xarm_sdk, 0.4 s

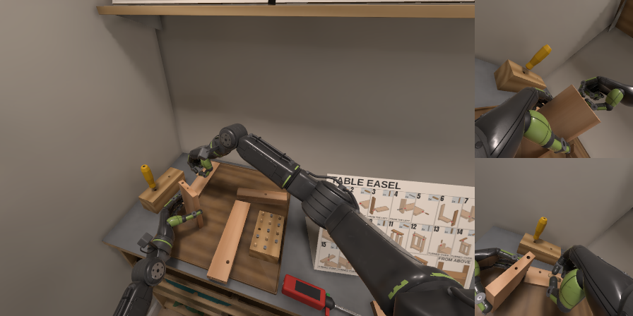R 627 5 170, -3 18 -98, 74 67 10, 0, tips 17 36 106, 19 54 108, 7 44 67, -10 41 59, -22 40 54. L 557 46 105, 52 -86 0, -86 -52 -1, 86, tips 14 3 125, 21 -98 126, 3 -97 126, -13 -97 122, -28 -96 106. Base. Head -13 38. Camera 108 -19 634, 77 -17 -61, -22 -98 0
right.set_servo_cartesian([627.1, 5.1, 170.1, 174.0, -8.9, 133.1])
right.set_gripper_position(0)
right.move_thumb(17.2, 35.8, 106.2)
right.move_index(18.8, 54.4, 107.8)
right.move_middle(6.5, 43.6, 66.8)
right.move_ring(-9.9, 41.5, 59.3)
right.move_little(-21.7, 40.4, 53.8)
left.set_servo_cartesian([557.1, 46.2, 104.9, -111.6, -89.3, -127.3])
left.set_gripper_position(757)
left.move_thumb(14.4, 2.8, 125.4)
left.move_index(20.8, -97.9, 126.1)
left.move_middle(3.1, -97.5, 125.8)
left.move_ring(-12.8, -97.4, 122.2)
left.move_little(-27.7, -95.6, 106.3)
base.move(0.0, 0.0, 0.0)
head.move(-12.7, 37.7)

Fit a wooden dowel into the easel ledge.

right.set_servo_cartesian([613.1, 24.4, 198.5, 171.5, -26.6, 130.0])
right.set_gripper_position(1)
right.move_thumb(17.4, 37.8, 105.2)
right.move_index(19.8, 51.4, 105.8)
right.move_middle(6.5, 43.6, 67.4)
right.move_ring(-9.9, 41.5, 59.8)
right.move_little(-20.7, 40.4, 54.8)
left.set_servo_cartesian([557.0, 46.2, 105.3, -114.7, -89.3, -124.2])
left.set_gripper_position(627)
left.move_thumb(15.4, -29.2, 126.5)
left.move_index(20.4, -80.8, 128.3)
left.move_middle(4.0, -88.3, 125.8)
left.move_ring(-12.6, -91.7, 123.0)
base.move(-0.1, 0.0, 0.0)
